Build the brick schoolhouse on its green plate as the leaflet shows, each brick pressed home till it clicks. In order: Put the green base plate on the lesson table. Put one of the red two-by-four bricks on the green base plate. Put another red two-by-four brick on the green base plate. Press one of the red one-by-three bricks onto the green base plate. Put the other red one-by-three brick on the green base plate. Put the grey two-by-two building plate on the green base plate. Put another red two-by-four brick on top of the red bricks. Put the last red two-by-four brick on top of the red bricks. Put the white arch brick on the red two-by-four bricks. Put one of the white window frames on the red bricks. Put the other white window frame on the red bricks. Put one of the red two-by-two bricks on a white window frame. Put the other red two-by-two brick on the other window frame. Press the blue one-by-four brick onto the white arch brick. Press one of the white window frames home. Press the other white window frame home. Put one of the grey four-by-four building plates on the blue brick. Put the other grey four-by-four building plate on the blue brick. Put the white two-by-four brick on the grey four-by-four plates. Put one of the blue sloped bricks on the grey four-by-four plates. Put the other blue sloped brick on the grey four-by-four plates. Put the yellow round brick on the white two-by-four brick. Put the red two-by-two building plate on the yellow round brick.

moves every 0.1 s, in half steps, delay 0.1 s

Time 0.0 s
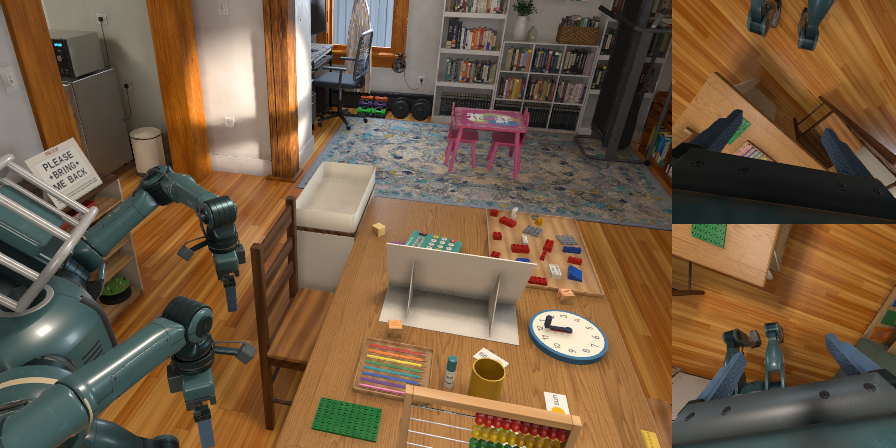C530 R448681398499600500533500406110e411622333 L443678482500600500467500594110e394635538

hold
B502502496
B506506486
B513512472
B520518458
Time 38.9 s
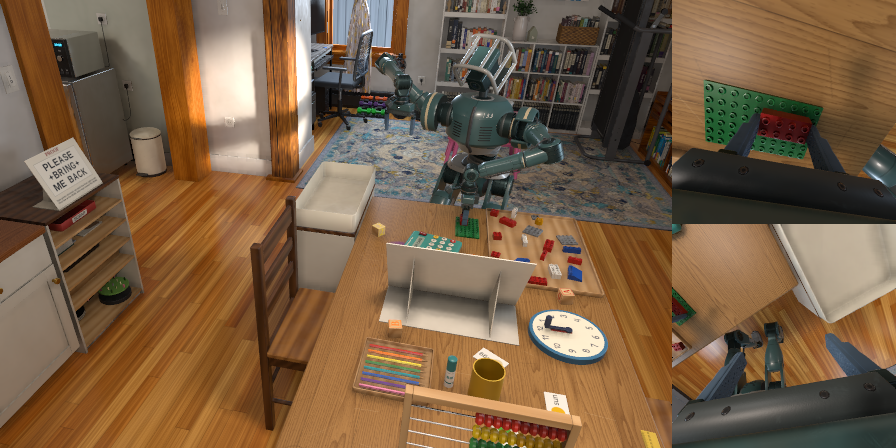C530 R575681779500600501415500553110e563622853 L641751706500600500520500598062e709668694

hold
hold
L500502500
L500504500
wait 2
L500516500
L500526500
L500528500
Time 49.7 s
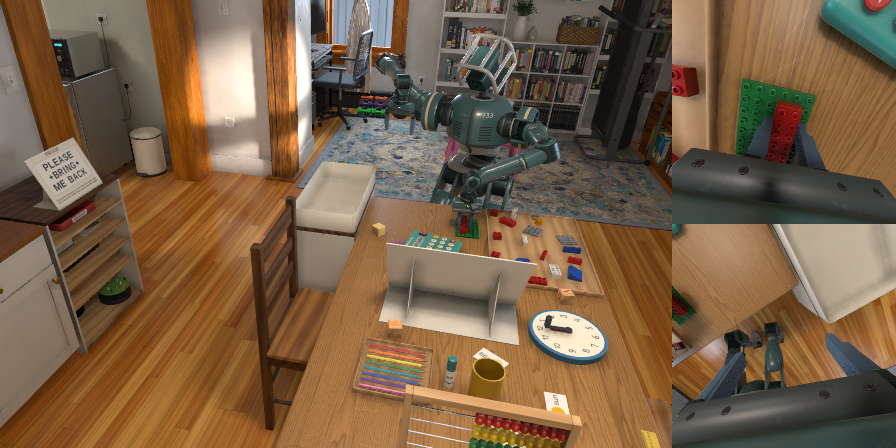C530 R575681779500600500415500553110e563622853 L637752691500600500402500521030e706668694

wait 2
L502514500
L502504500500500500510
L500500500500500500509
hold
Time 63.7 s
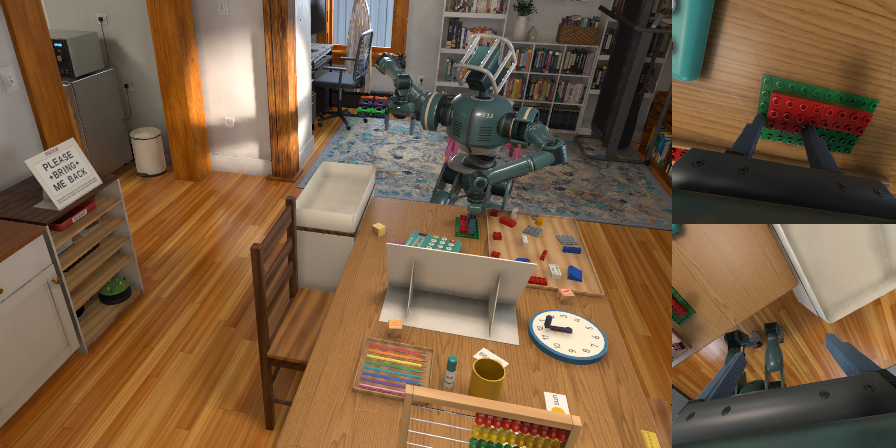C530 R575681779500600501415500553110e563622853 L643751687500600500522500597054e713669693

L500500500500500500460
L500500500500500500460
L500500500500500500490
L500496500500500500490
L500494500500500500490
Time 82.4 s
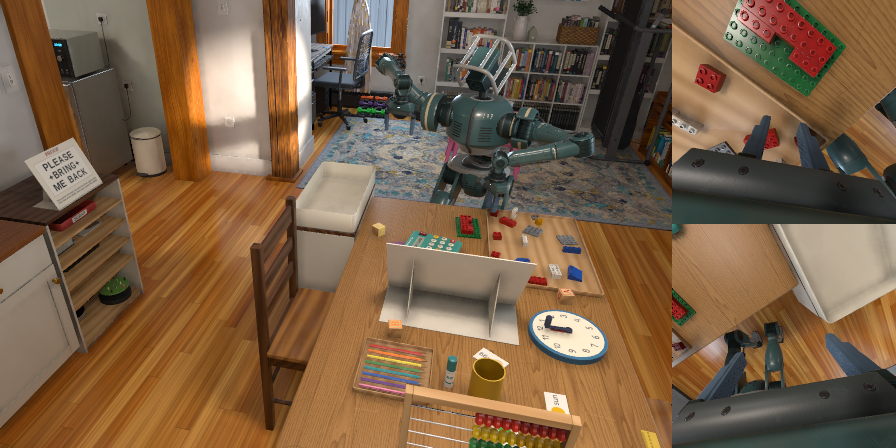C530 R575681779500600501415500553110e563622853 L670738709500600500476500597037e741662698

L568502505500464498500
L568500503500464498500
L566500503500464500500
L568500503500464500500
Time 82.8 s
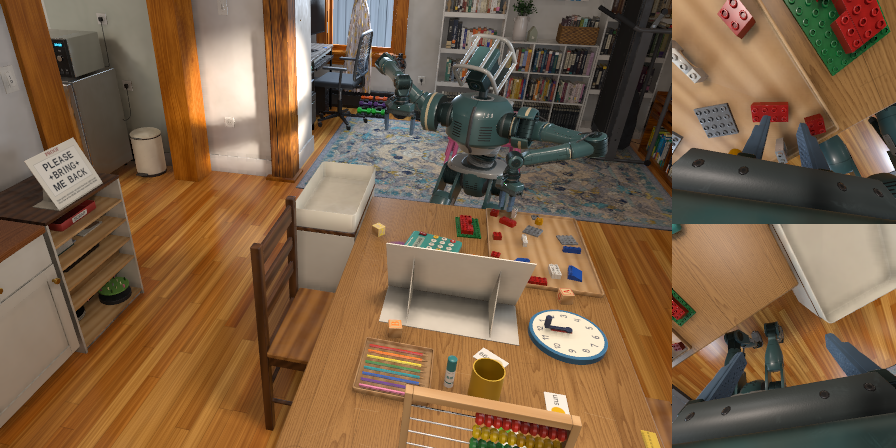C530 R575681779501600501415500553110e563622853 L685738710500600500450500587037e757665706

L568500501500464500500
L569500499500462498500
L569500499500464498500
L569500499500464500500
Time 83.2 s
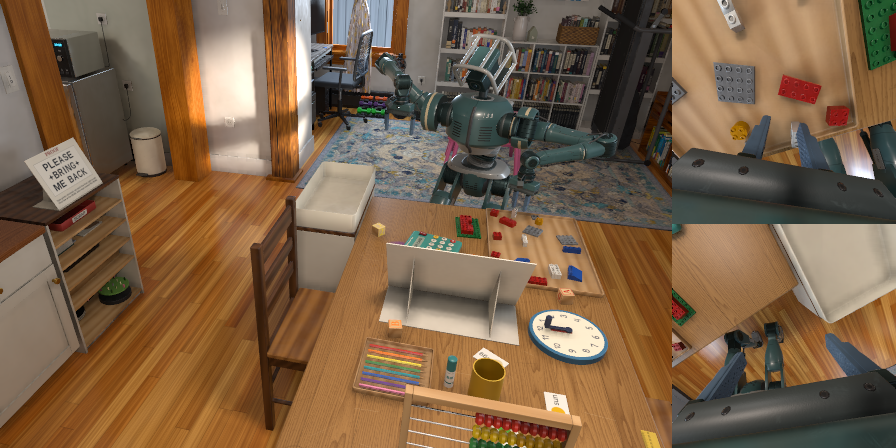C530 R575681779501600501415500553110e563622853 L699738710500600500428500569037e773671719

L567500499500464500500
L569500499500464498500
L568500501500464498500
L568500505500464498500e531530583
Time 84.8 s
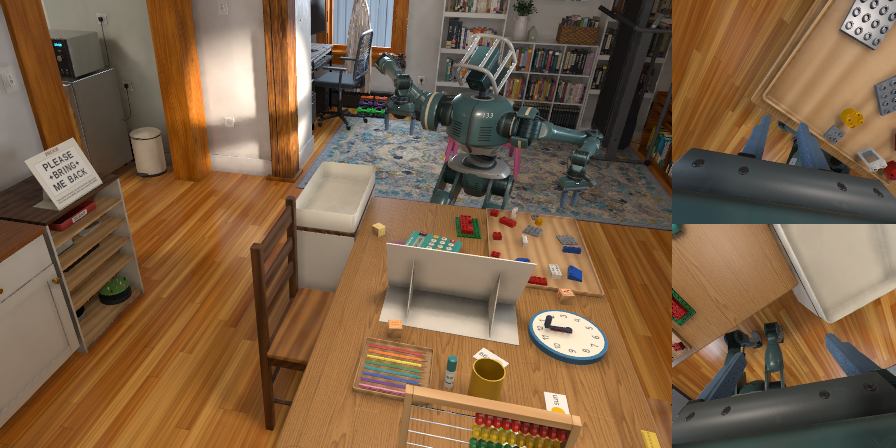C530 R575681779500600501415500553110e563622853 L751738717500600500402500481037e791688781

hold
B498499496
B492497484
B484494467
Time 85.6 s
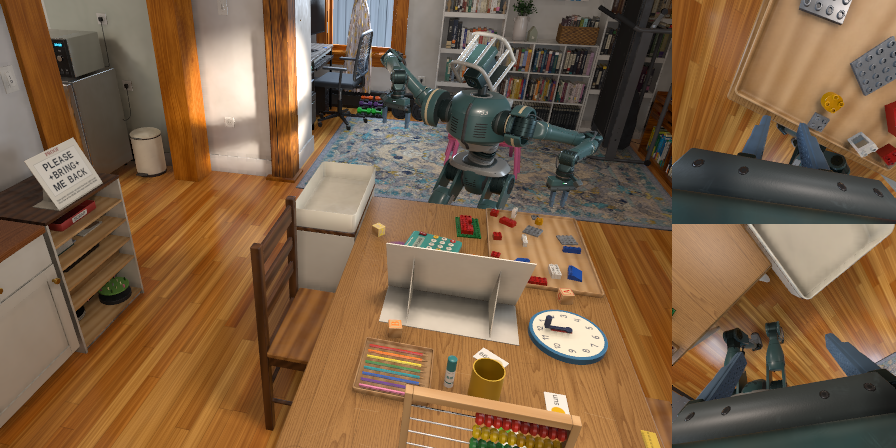C530 R574681807501600501425500566110e572622878 L737738717500600501400500497037e788687775

B471490441
B476492451
B483494465
B491497481
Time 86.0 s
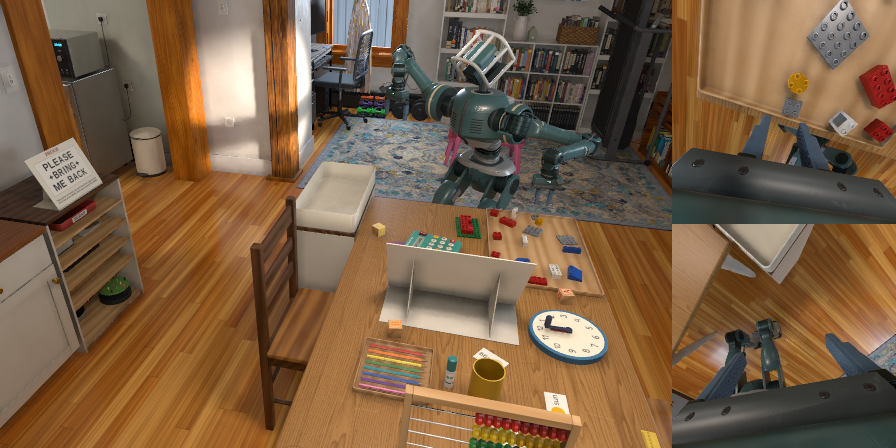C530 R578681837501600500437500578110e589622908 L724738720500600500401500514037e783687768

hold
hold
hold
hold
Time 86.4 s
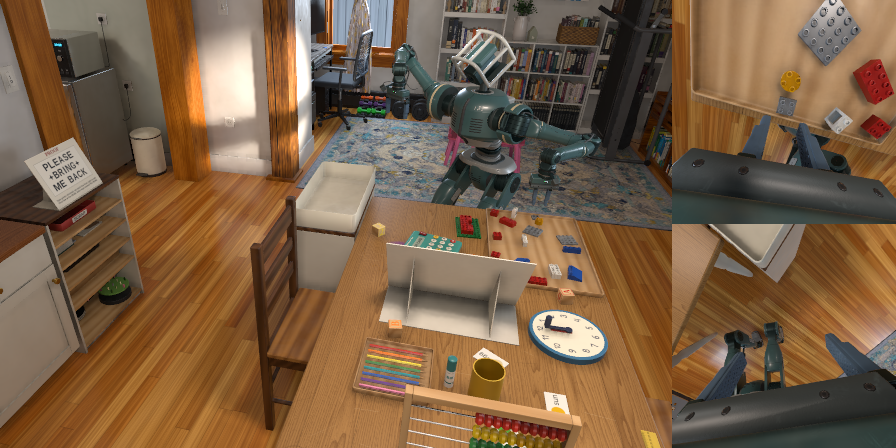C530 R579681839501600501438500579110e593622913 L722738720500600500401500516037e782687766

hold
hold
L494510497
L491520495500502500500
L493524495
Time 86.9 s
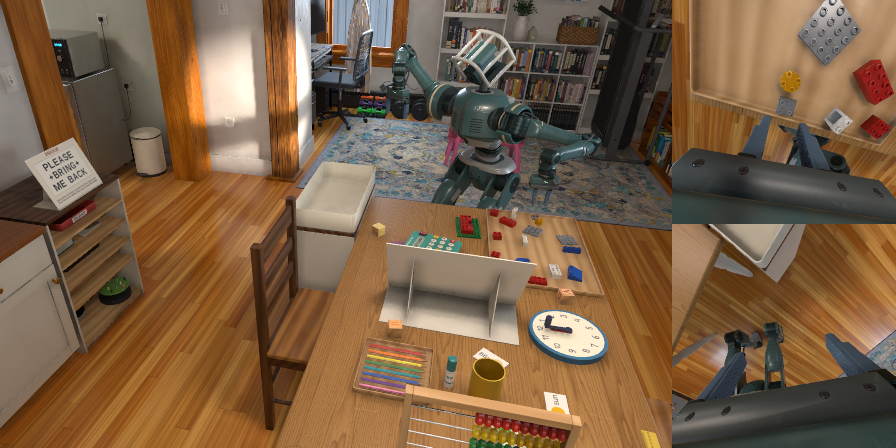C530 R579681840501600501438500579110e592622913 L722739720500600500401500515037e782687766

L496524497
L500518500
L500508500
L500504500
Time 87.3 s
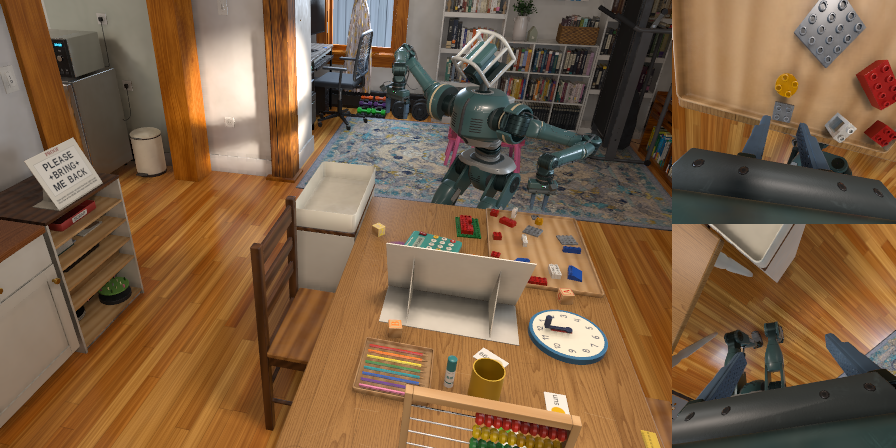C530 R579681840501600501438500579110e592622913 L721744720500600500401500516037e781687764

hold
hold
hold
L501512496500500500509
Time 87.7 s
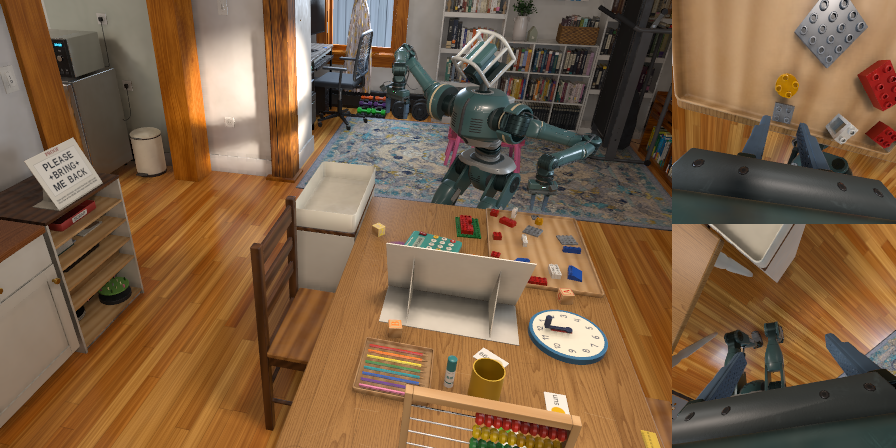C530 R579681840501600501438500579110e592622913 L721745720500600500401500516037e781687764

L503524494e498508500
L503532496500502500500
L502534498
L500524500
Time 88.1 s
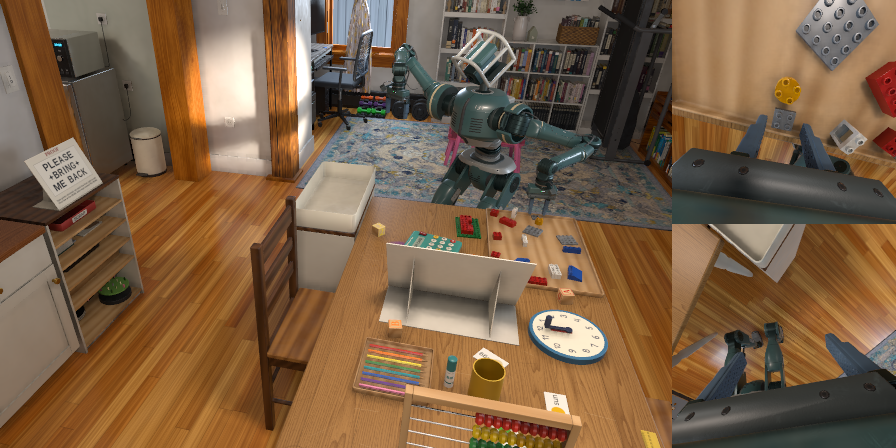C530 R579681840501600501438500579110e592622913 L721750719500600500401500517046e781688764

L500512500498500500467
hold
L500500500
hold
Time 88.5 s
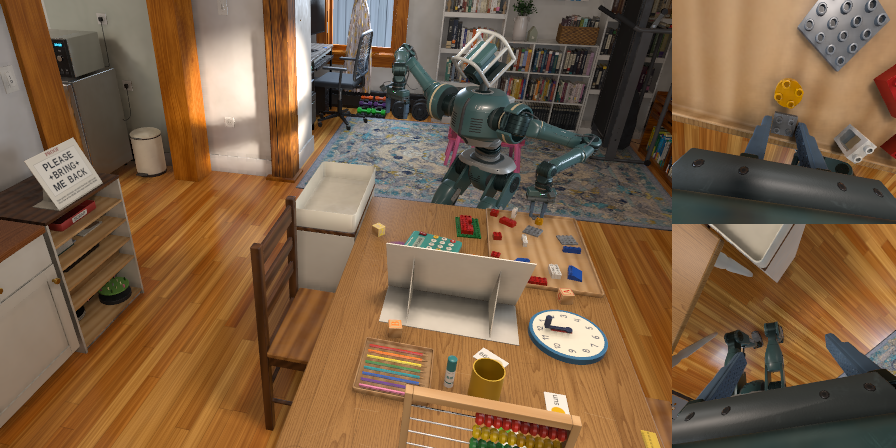C530 R579681840501600501438500579110e592622913 L721753719500600500401500517030e781688764

hold
hold
hold
L500480500
L498458500e500502502
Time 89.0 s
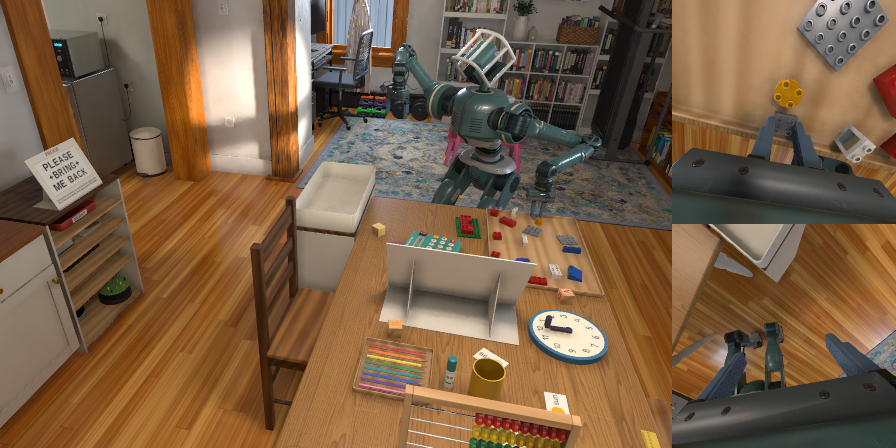C530 R579681840501600501438500579110e592622913 L721752719500600500401500517025e781688764

L490442497e497502492
L475436491e492496469
L442456482e476492426
L411480474502498500500e458486391
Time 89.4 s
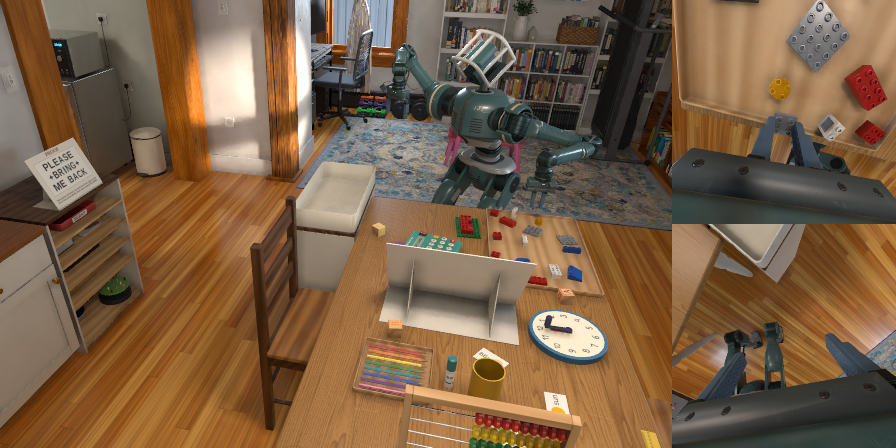C530 R579681840501600501438500579110e592622913 L717740717500600499401500517025e780687761

L397494468e441474379
L396498466e429466384
L395500468
L397500468
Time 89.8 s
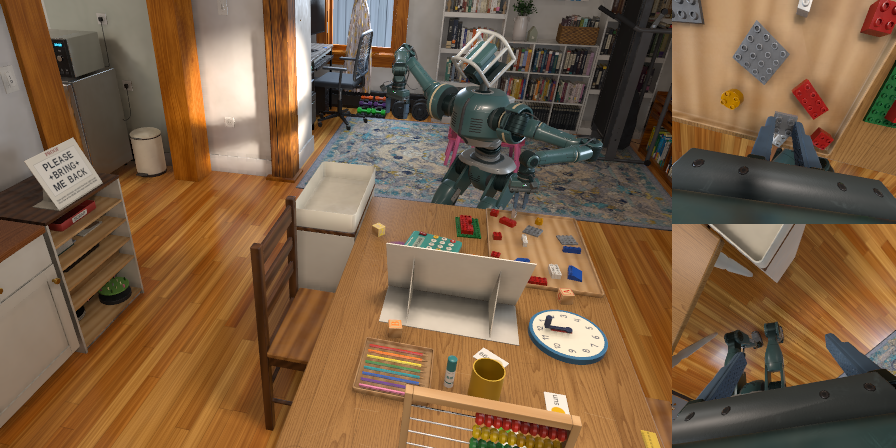C530 R579681840501600501438500579110e592622913 L695738710501600501401501516025e768682736

L395502468
L395506468500498502500
L397510468
L399514468
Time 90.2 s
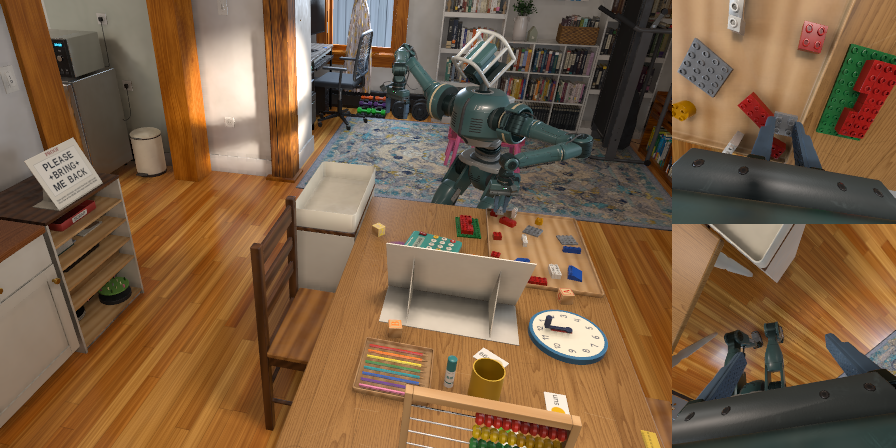C530 R579681840501600501438500579110e592622913 L672739704500600501401500516025e748671717

L411518472e400474462
L426520478498500500500e417482475
L446516483e437490486
L465512487
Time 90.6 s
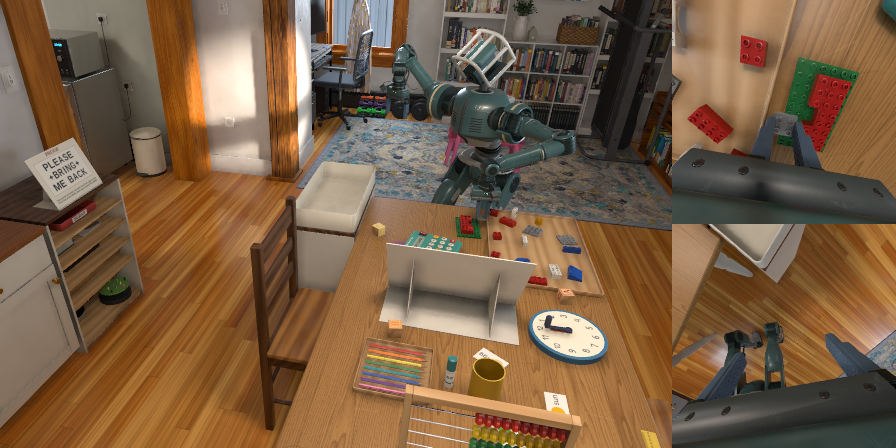C530 R579681840501600501438500579110e592621913 L654743698501600500401501515025e727665709

L483508494
L494506499
L500504500
hold
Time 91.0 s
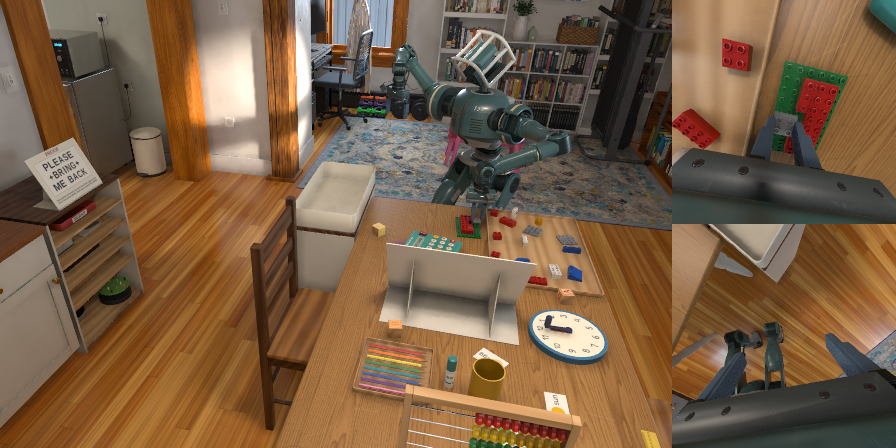C530 R579681840501600501438500579110e593622913 L651744697500600500401500515025e721665707

hold
L500500500
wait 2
L500506498
L502512498
L502518498
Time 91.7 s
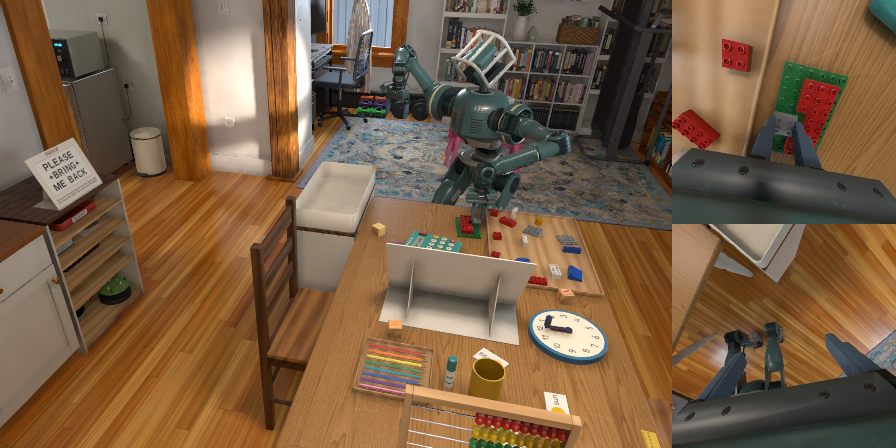C530 R579681840501600501438500579110e593622913 L651745697500600500401500515025e721665707

L502522500
L500522500
L500518500
L500514500
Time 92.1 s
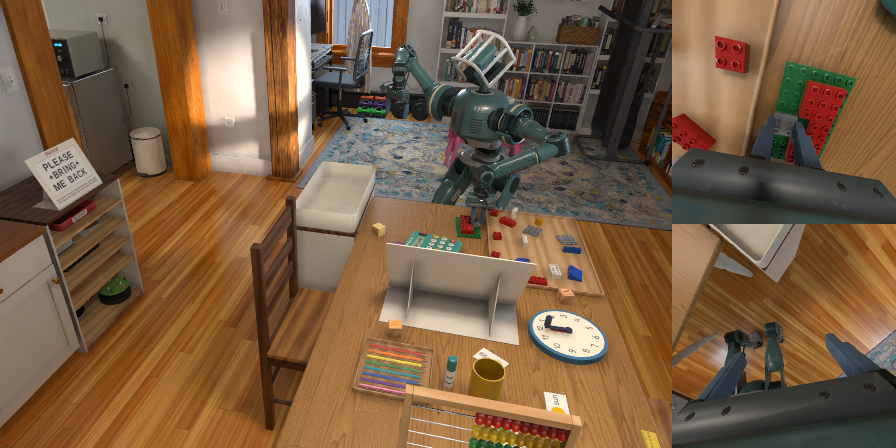C530 R579681840501600501438500579110e593622913 L651749697500600500401500515025e720666707

L500510500
hold
hold
L500504500
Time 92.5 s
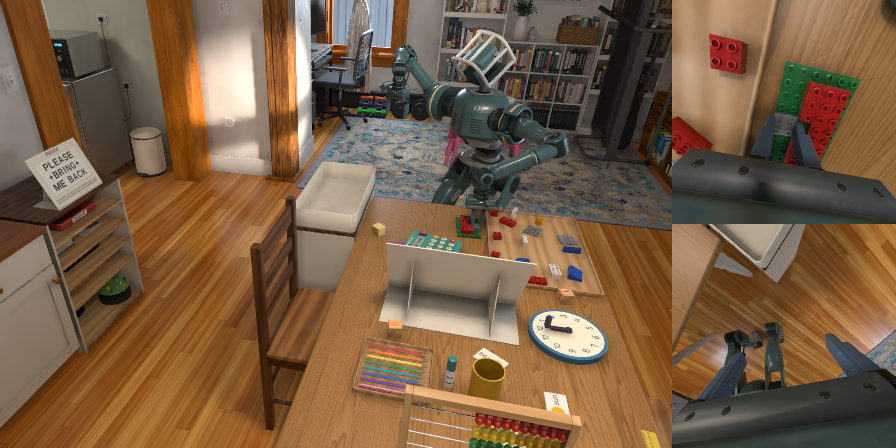C530 R579681840501600500438500579110e593622913 L651751696500600500401500515025e720667707

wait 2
L500516500
L500526502
L500526502
L500526502
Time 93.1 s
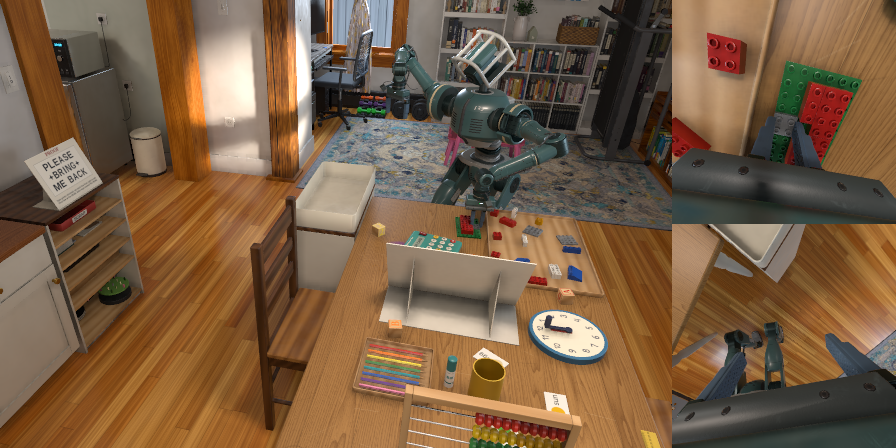C530 R579681840501600500438500579110e593622913 L651752696500600499401500515025e719667707

hold
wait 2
L500512502
L500504502502500500510
L500502502502500500508
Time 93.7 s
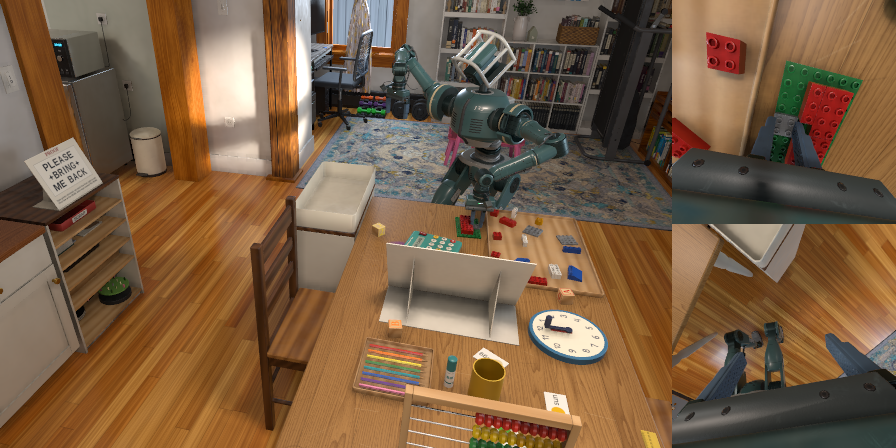C530 R579681840501600500438500579110e593622913 L651752697500600499401500515025e719668707

hold
hold
L500498500
L500482500
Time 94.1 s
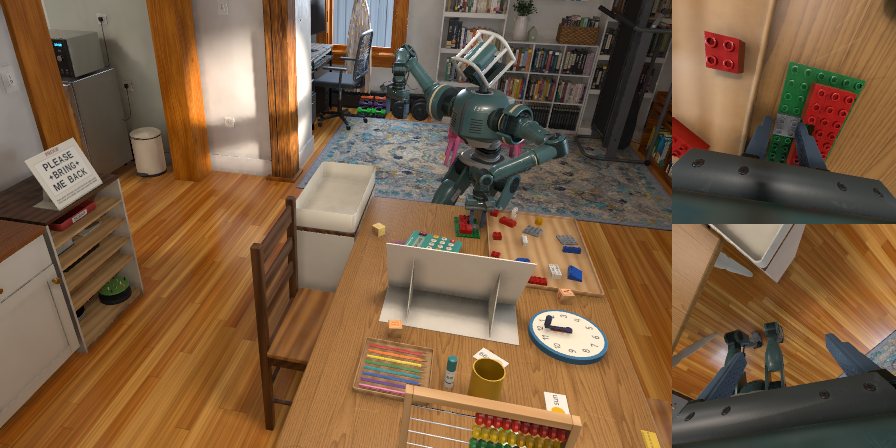C530 R579681840501600501438500579110e593622913 L651752697500600500401500515033e719668707

L502464500500502500500
L512450504500506500500
L524448505500512500540e535482509
L539460509500522500540
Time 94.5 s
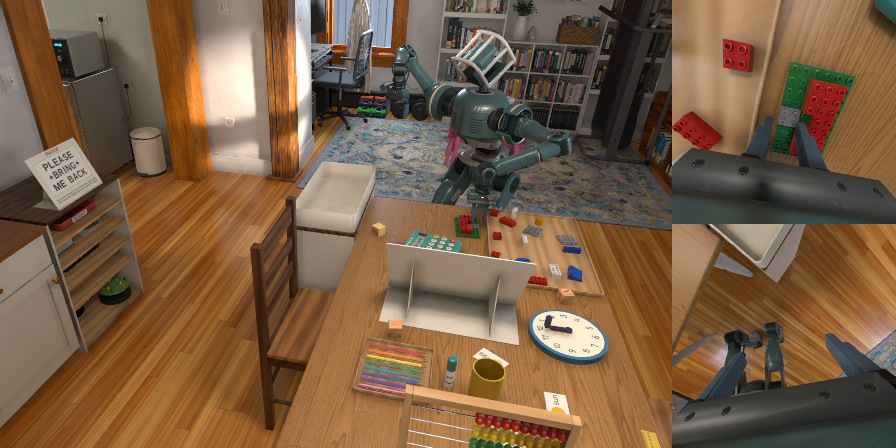C530 R579681840501600501438500579110e593622913 L653744697500600500402500518033e722666708

L555476511500530500540
L561488514500532500500
L561494514502534500500
L559496514502534500500
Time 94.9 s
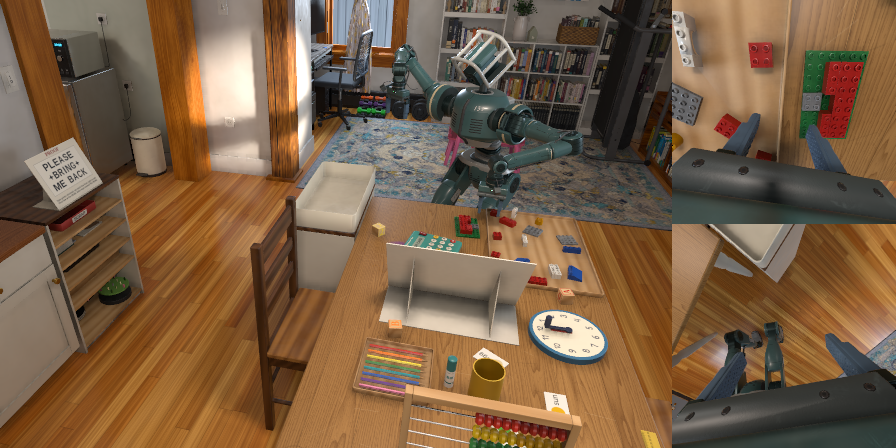C530 R579681840501600501438500579110e593622913 L664739700500600500408500539069e735666711

L559500514500532500500
L559500514500532498500
L559500514500532498500
L553502513500528500500
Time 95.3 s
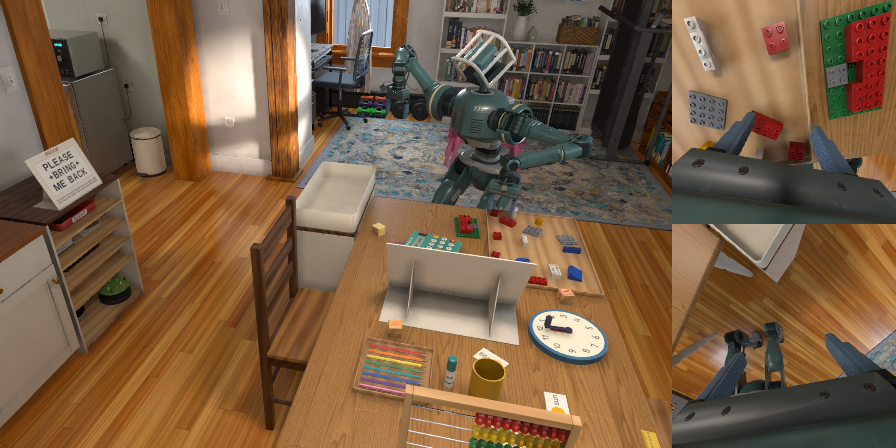C530 R579681840501600501438500579110e593622913 L677739703500600500421500561078e748672718

L545502510500524500500
L533502506500518500500
L524502505500512500500
L512504504
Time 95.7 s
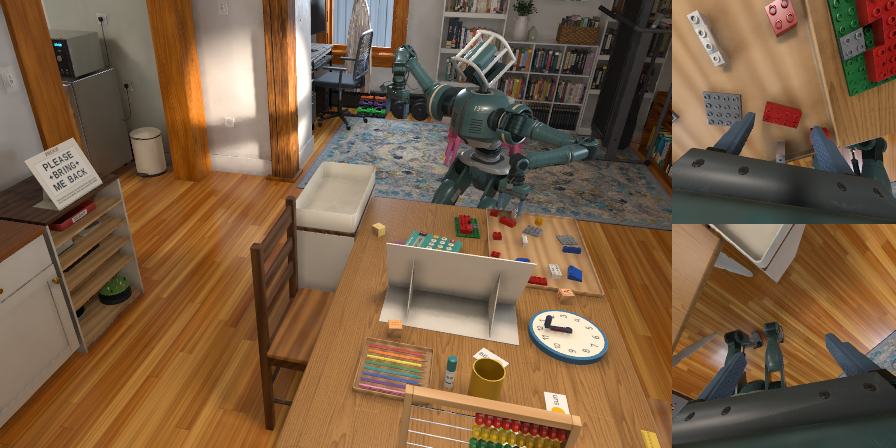C530 R579681840501600501438500579110e593622913 L686739705499600500432500573078e758676725

L504506503500502498500
L500504500
hold
hold
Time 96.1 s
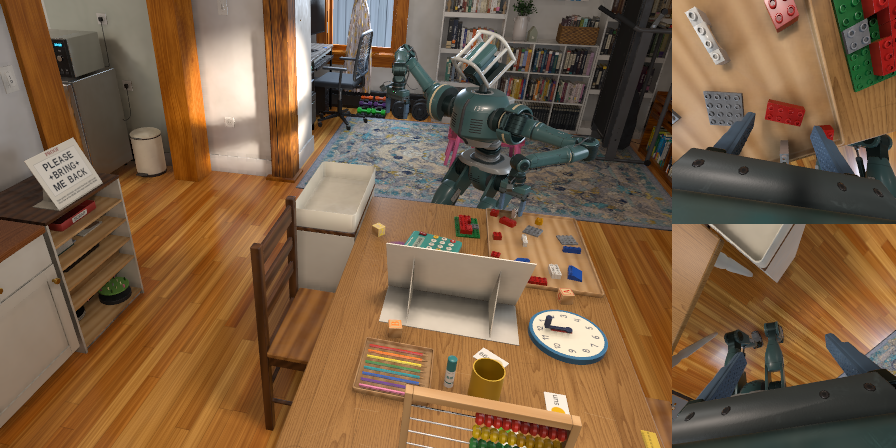C530 R579681840501600501438500579110e593622913 L687740705500600500433500574078e759677726

hold
L500512502
L499526504
L500536502
L500542500
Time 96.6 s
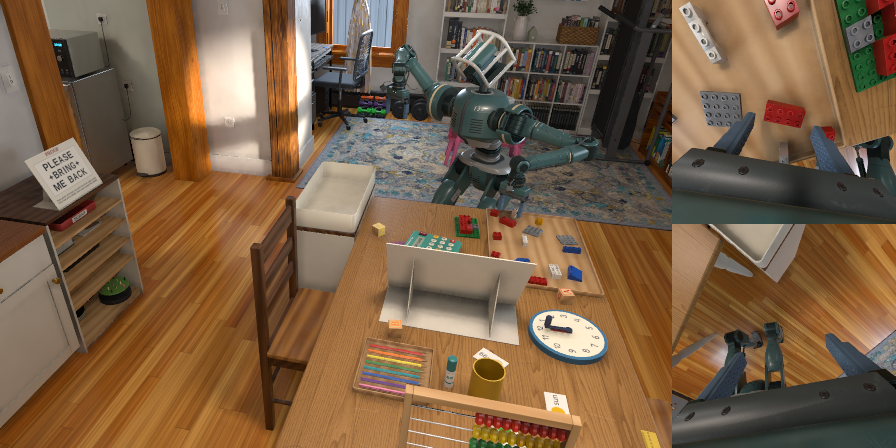C530 R579681840501600501438500579110e593622913 L687742706500600500433500574078e759677725

L500540500
L500532500
L500520500
L500512500500500500474e496494497
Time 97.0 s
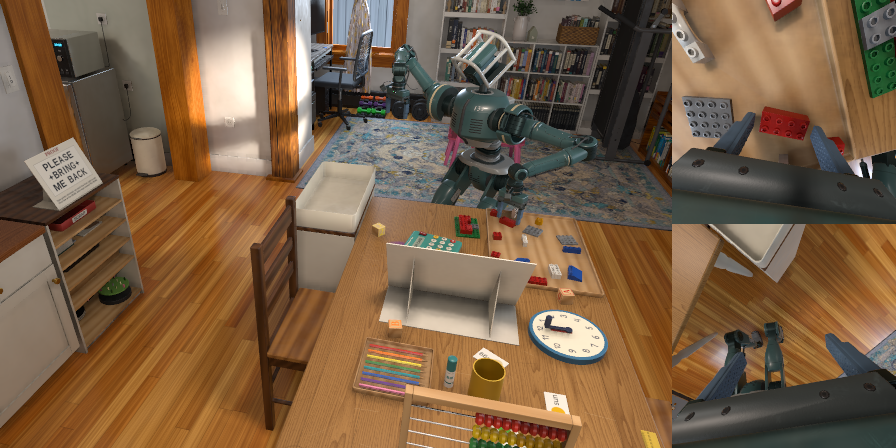C530 R579681840501600501438500579110e593622913 L687751706500600500433500574078e757676724

Le498494498
L500500500
L502498500
hold
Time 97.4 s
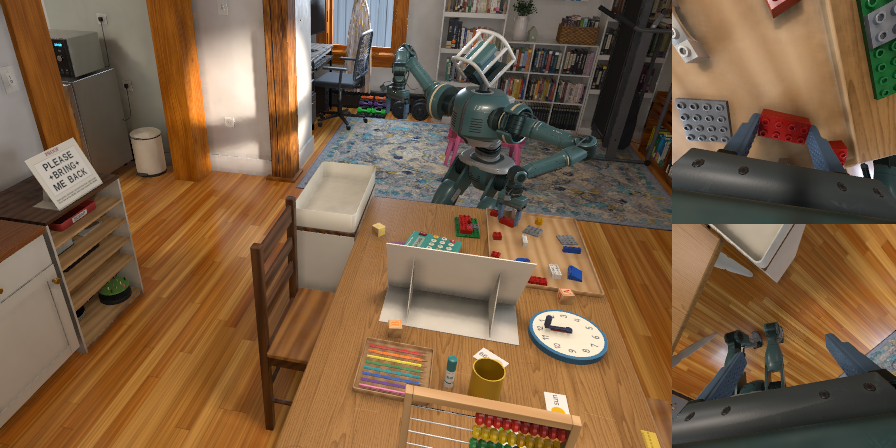C530 R579681840501600501438500579110e592622913 L687752706500600500433500574063e756675723

hold
hold
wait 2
L500480500
L498458498
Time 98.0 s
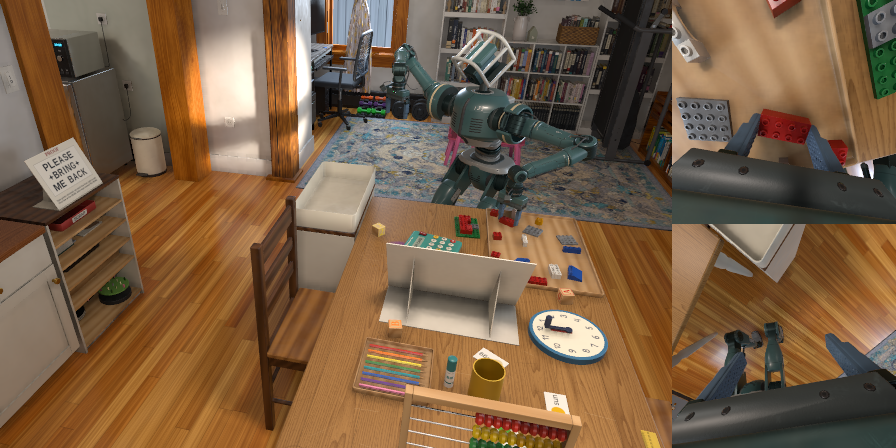C530 R579681840501600501438500579110e592622913 L687752706500600500433500574062e757675723

L490442497500504500500
L480438495500510500500
L459456488500522500500
L438480480500532500500
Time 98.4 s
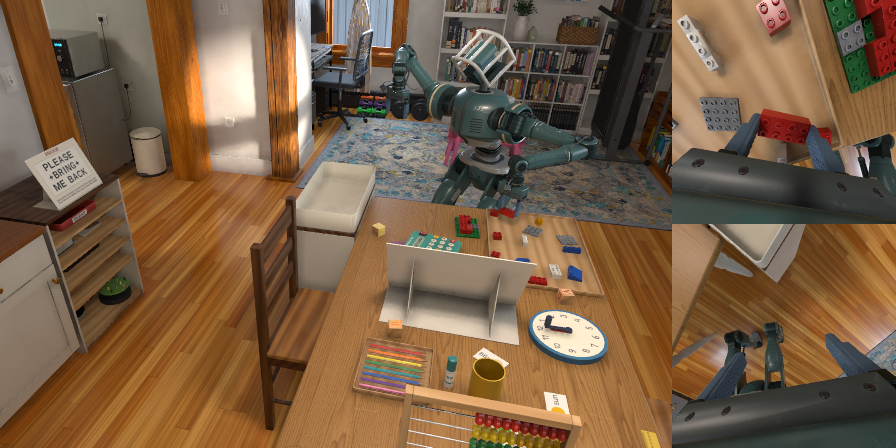C530 R579681840501600501438500579110e592622913 L684739705500600500437500578062e757675724

L429492476500538500500
L428496478500538500500
L430498479500536500500
L428500478500536502500
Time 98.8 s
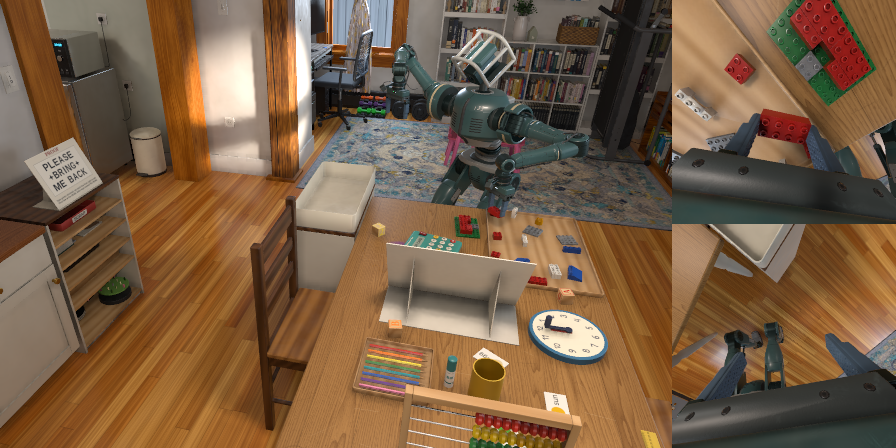C530 R579681840501600501438500579110e592622913 L669738700501600500461500592062e743669715

L428504478500536502500
L430506479500536500500
L428510478500538500500
L430514479500536502500
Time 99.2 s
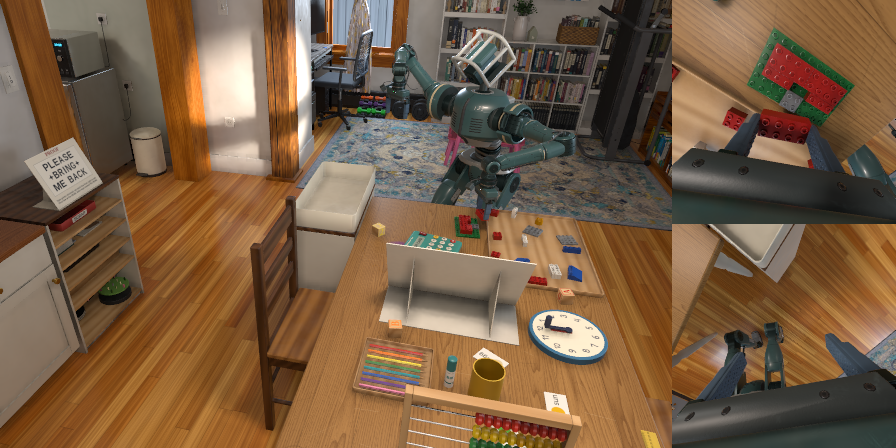C530 R579681840501600501438500579110e592622913 L653738695500600500488500599062e727666709

L438518480500532502500
L448518483500528500500
L461514489500520500500
L475512493500514500500
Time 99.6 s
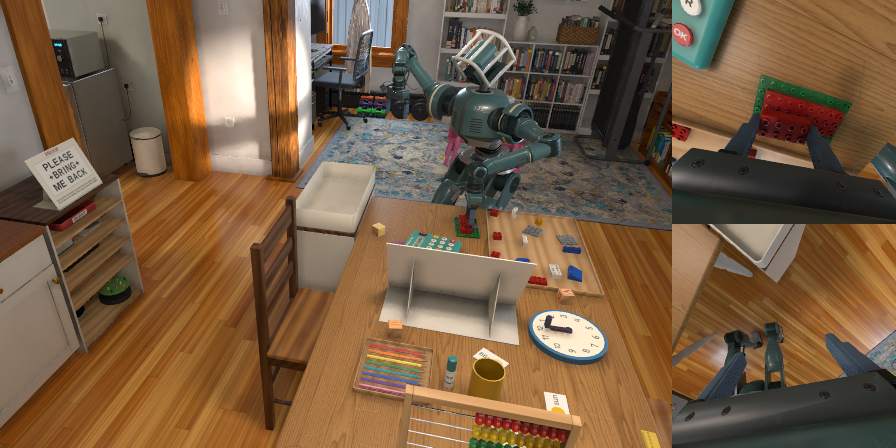C530 R579681840501600501438500579110e592622913 L640742691500600500511499599062e712667706

L488508496
L496506497
L500504500
hold
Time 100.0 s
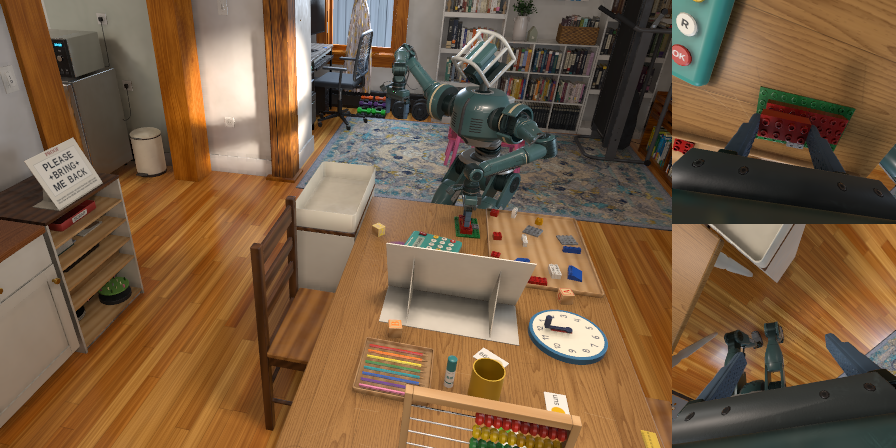C530 R579681840501600501438500579110e592622913 L638744690500600500515500599062e708668706

hold
hold
L500500500
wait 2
L496506501
L491510505
L494510503
